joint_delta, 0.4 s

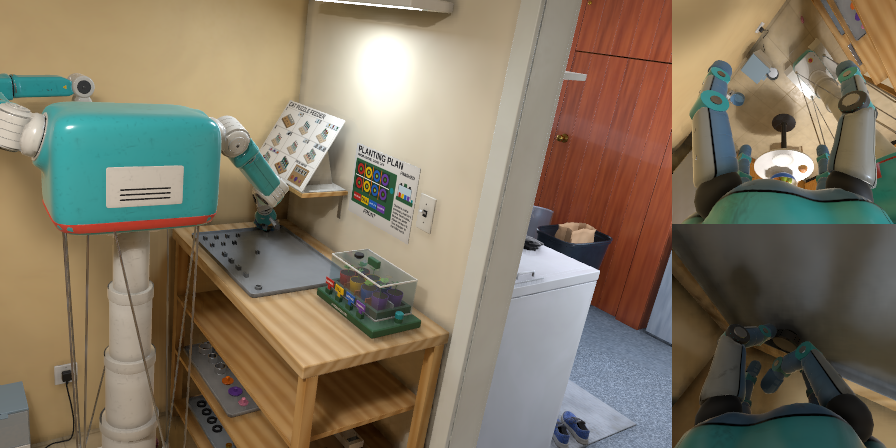R joints 18 45 -11 49 29 -39 -56, 488 -671 23, 46 -37 -81, 63 78 0, 30, tips 0 -20 123, -17 0 80, 0 23 125, -51 0 123. L joints 92 34 -71 97 -83 92 -8, 415 51 365, 0 0 -100, 0 -100 0, 126, tips 0 73 123, 73 0 123, 0 -73 123, -73 0 123. Torso joints 668. Base. Camera -1593 418 872, 78 -54 -32, -53 -84 12

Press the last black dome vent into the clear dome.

R501500500499501500499484t500502499i500500498m500494501r501500500 L500500500500500500500500 B500500500
